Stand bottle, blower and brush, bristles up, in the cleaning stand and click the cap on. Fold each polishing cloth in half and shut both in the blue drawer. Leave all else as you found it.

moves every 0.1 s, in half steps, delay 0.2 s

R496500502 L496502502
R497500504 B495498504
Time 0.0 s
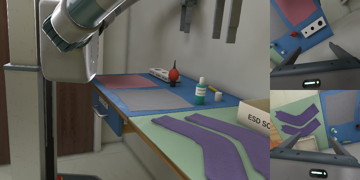C516 R567517455500600500501500600128e512461392 L564520599500600500501500600128e502469660

B482494515
B468488529
B458484537
B457484536
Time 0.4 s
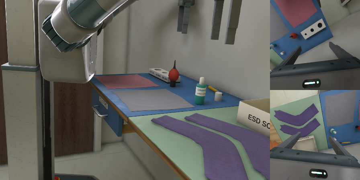C516 R565518458499600500498500600128e511461392 L559521602499600501498499600128e497469661

B465488527
B480493517
hold
hold
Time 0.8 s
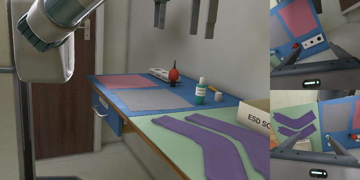C516 R550515461501600501488499599128e507461395 L530517604501600501489499599128e466469660

hold
hold
hold
hold
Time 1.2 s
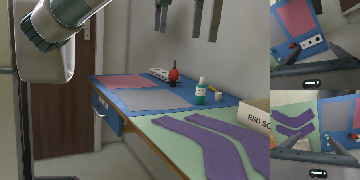C516 R555518466499600499488501599128e510461399 L534521609499600500488500599128e464471661

hold
L503506507
hold
hold
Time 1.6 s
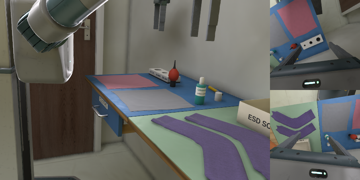C516 R553517464500600500488500599128e509461398 L533520607500600501488499599128e464470660

hold
R484516490 L504508476499502498460
R473536480 L514516449500506496460
R457560461 L524524414499510494460
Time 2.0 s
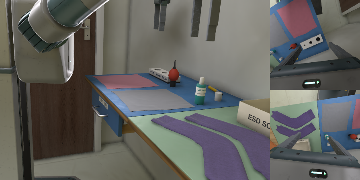C516 R553517465500600500488500599128e509461398 L533520607500600501488500599128e464470661

R446576446 L530528391498512492469e581464429
R436586439 L534532376498514492500e589460416
R432590439 L537532372498514490500e592462408
R432590439 L536532370498514490500e595468402
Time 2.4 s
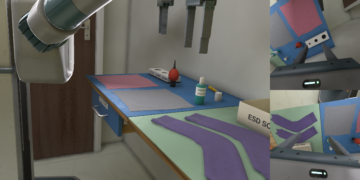C516 R548525459500600500488500599128e506466390 L537523595503600500492500600064e471469656

R433586443 L537534372498514490500e595474398
R444574451 L536534370498516490500e595478391
R456558463 L536534370498516490500e591482384
R473532480 L536532370498516490500e589486379
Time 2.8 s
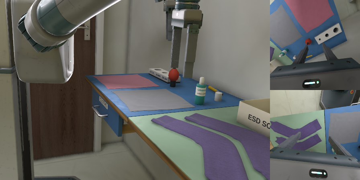C516 R535542446500600500488500599128e498476376 L544529570509600500502500600064e483465644

R486514493 L537532372498514490500e586490373
L537532372497514488500e582494369
L536532370497514488500e577498364
L536534370497516488500e573502359
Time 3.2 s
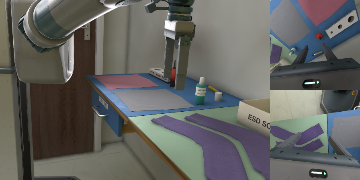C516 R531548442500600500488500599128e494482370 L550534550513599498510500599064e496463629

R499500503 L536532370498516490500e569508355
L536532370498514490500e563512353
L537532372498514490500e556518352
L535534382497514488500e549522360
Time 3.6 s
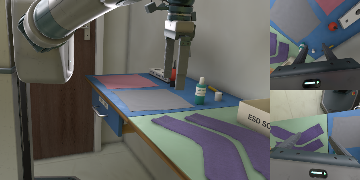C516 R531548442500600500488500599128e494482371 L558540524519598496520500598064e507464611

L530538395498514490500e542528372
L524544425498510492500
L517546452
L509536478
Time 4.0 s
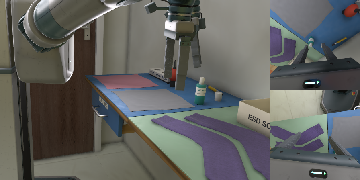C516 R531548442500600500488500599128e494481371 L564546504523597493528500596064e515467593

hold
hold
hold
hold
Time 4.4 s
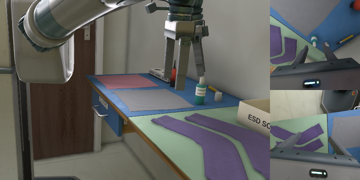C516 R531548442500600500488500599128e494481371 L566551499525597493529500596064e518471587

hold
R498500505 L498502505
L496502506
hold
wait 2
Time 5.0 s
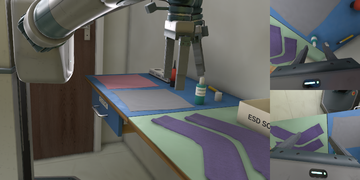C516 R531548442500600500488500599128e494481371 L566551499525597493529500596064e518471587

L501522502
L504546500
L506572499
L510582498
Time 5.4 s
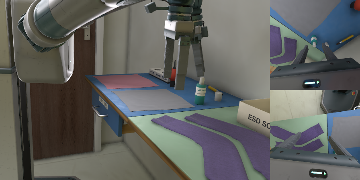C516 R531548442500600500488500599128e494481371 L566553499525597493529500596064e518471587

L508580498
L508568498e517540452
R497500504 L503544501
L501522502
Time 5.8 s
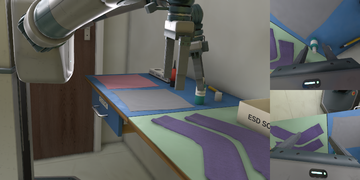C516 R531548442500600500488500599128e494481371 L568566498525597493529500596064e521479585

hold
L497502504500500500465
hold
hold
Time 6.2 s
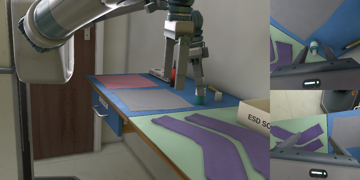C516 R531548443500600500488500599128e494482371 L569570498525597493529500596064e522481584

hold
hold
L499502503500500500493
L499502503500500500504
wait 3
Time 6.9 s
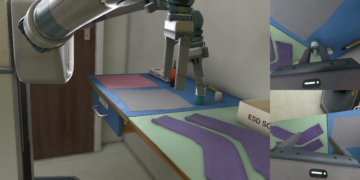C516 R531548443500600500488500599128e494482371 L568570498524597492529500596034e522481584

hold
L492478502
L485450501
L475412499
L468388497
L465374496
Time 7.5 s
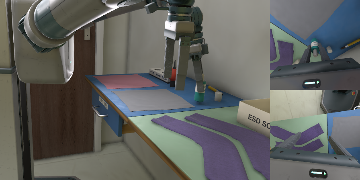C516 R531548443500600500488500599128e494482371 L567565498525597492529500596034e521479585

L465372501e472432469
L462382522e470434488
L462398551e468442513
L464432588e470462545
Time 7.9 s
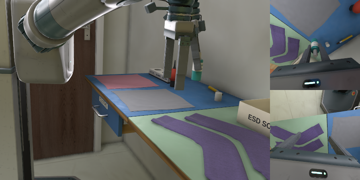C516 R531548443500600500488500599128e494482371 L562544497525597492529500596034e516468586

L470464616e472482568
L473488630e474496581
L475498635e471502584
L475500635e468504583
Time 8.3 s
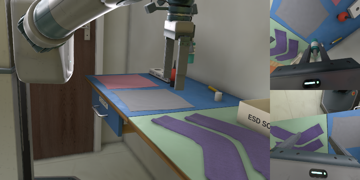C516 R531548443500600500488500599128e494481371 L556533512525596492529500596034e509460599

L475502635e465508581
L475502635e461510578
L475502635e457514578
L475502635e453514575
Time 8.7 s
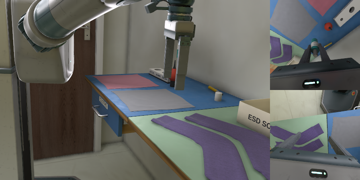C516 R531548443500600500488500599128e494481371 L552532535525596492530500596034e501462620

L475500635e450516572
L475500635e446518569
L475500635e445522566
L477502635e443522562
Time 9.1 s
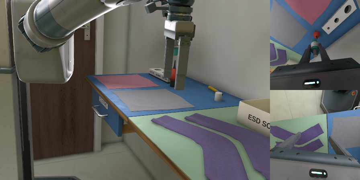C516 R531548443500600500488500599128e494482371 L548533558525597492529500596034e489466640

L477502635e441524559
L475502635e439524553
L475502635e439526549
L475500635e439526544
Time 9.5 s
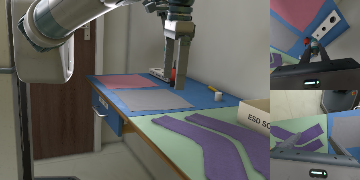C516 R531548443500600500488500599128e494482371 L544533581525597492530500596034e475473655

L478502632e443524538
L480508618
L482520597
L487536570
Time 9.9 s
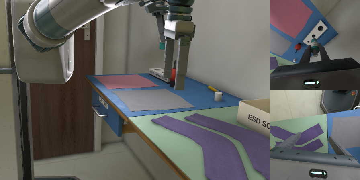C516 R531548443500600500488500599128e494482371 L540533603525597492529500596034e460481667

L490552544
L496564524
L496568511
L498566505
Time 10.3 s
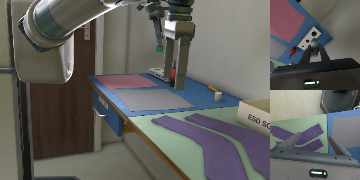C516 R531548443500600500488500599128e494482371 L538539615524597493529500596034e452488672

L497558504e520502495
L497540504e521494492
Le522486490
L498506501
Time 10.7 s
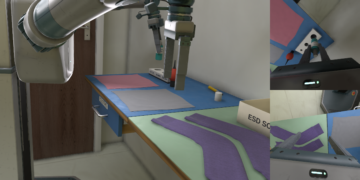C516 R531548443500600500488500599128e494482371 L538550616524597493529500596034e451493673

hold
hold
hold
L498522501
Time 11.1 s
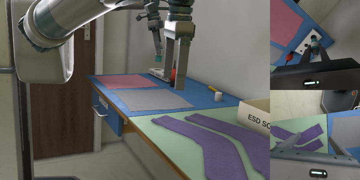C516 R531548443500600500488500599128e494482371 L538551615524597493529500596034e451493674

L499542498
L498558496
L498556496
L499540498
L497522499499500498500
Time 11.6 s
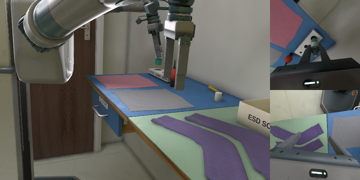C516 R531548443500600500488500599128e494482371 L538556615524597493529500596034e451495674

L498516501
L498520501
L499528503
L499532503
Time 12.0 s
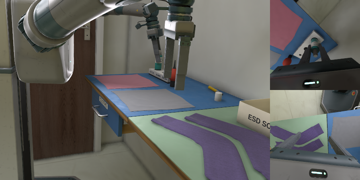C516 R531548443500600500488500599128e494482371 L538562614525597493529500596034e451497674

L499530503e528490489
L498528501e528488489
hold
L498510501
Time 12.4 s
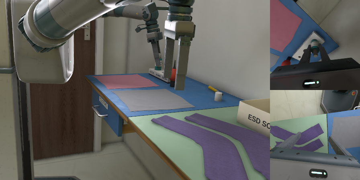C516 R531548443500600500488500599128e494482371 L538567614525597493529500596034e452499674

hold
hold
hold
hold
L499504503
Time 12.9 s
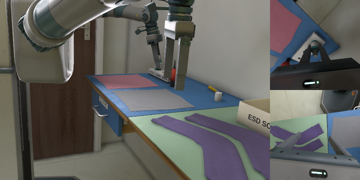C516 R531548443500600500488500599128e494482371 L538569614525597493529500596034e452499674

hold
hold
L499504503500500500518
hold
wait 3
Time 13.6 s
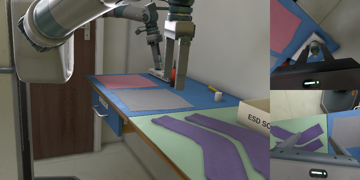C516 R531548443500600500488500599128e494482371 L538569614525597493529500596052e452499674

hold
R503498530499498498460 L496482502
R508496558500496496460 L493460503
R512494596502494495469e539476541 L486428504
R515494621503492492500e552468559 L479410503
R518492637503490492500e559462574 L457410494
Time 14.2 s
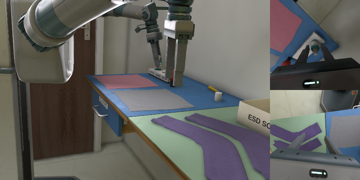C516 R532548448501600500487500599076e497480373 L537565614525597493529500596052e452498674

R520492641502490490500 L432426481
R520490641502490490500 L409456470
R518490642504490489500 L401478463e484478499
R518492642505490491500e548482588 L411492467
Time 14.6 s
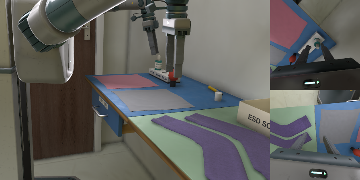C516 R535546470506600501481500598076e509471390 L529550612525596493529499596052e447495675

R520492641505490491500e542482589 L430498473
R521492643505490491500e538486590 L457502485
R521492643504490489500e534490592
R521492643504490489500e530494592
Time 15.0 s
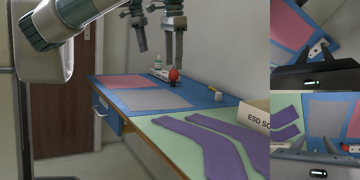C516 R538545494511599503476500597076e520465411 L515548606526596493529499596052e439495677

R520492641504490489500e526496592 L499502503498500501500
R520492641505490491500e521500592
R520490641505490491500e517502592
R520490641504490489500e512504592
